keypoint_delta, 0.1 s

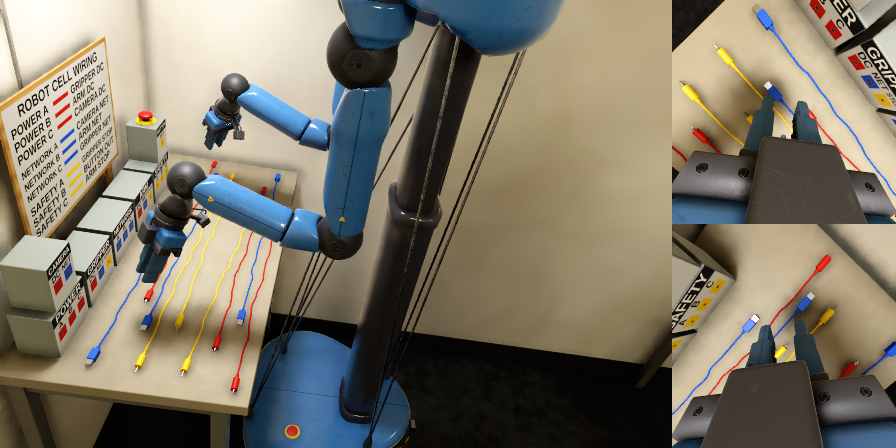R -260 733 1358, -30 92 27, 66 0 75, 24. L -287 751 792, -33 91 -24, -59 0 81, 24. Base. Camera 1711, 9 58 81, 99 -15 0

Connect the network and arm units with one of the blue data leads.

R492514503505500515515500506 L493512510505499486515500494
